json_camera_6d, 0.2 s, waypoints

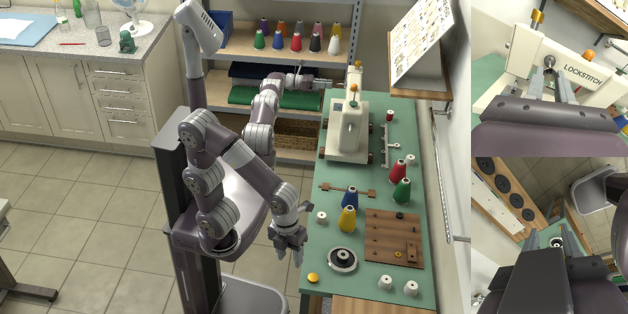R 151 278 1301, 15 79 60, -79 -26 55, 44. L 419 -325 2107, 98 11 -19, -21 45 -87, 25. Base. Camera 1418, -4 -74 -67
{"right": {"position": [0.151, 0.278, 1.301], "rotation": [-0.589, 0.559, -0.584, -0.794, -0.265, 0.547], "gripper": 0.044}, "left": {"position": [0.419, -0.325, 2.107], "rotation": [0.009, -0.889, -0.458, -0.213, 0.446, -0.869], "gripper": 0.025}, "base": [0.000, 0.000, 0.000]}

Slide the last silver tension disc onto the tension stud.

{"right": {"position": [0.152, 0.278, 1.301], "rotation": [-0.589, 0.559, -0.584, -0.794, -0.266, 0.546], "gripper": 0.044}, "left": {"position": [0.432, -0.327, 2.103], "rotation": [0.015, -0.886, -0.463, -0.212, 0.450, -0.868], "gripper": 0.000}, "base": [0.000, 0.000, 0.000]}
